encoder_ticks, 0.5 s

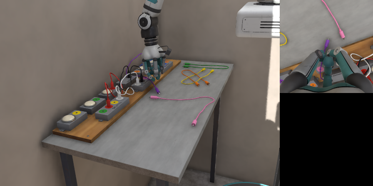R joints 0 51 107 7 31 -20, 511 17 74, -15 6 -99, 96 23 -13, 21, tips 0 20 116, -4 5 131, 9 11 147, 15 -15 89, -14 -4 147. Torso joints 884. Base. Camera 78 1074 473, 41 -83 -38, -91 -42 -5
2049,2627,3267,2132,2396,1824,21,0,20,116,-4,5,131,9,11,147,15,-15,89,-14,-4,147,884,0,0,2048

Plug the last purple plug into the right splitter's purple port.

2079,2647,3253,2223,2403,1948,24,0,24,110,-15,5,119,8,12,146,12,-17,93,-14,-4,146,884,0,0,2048
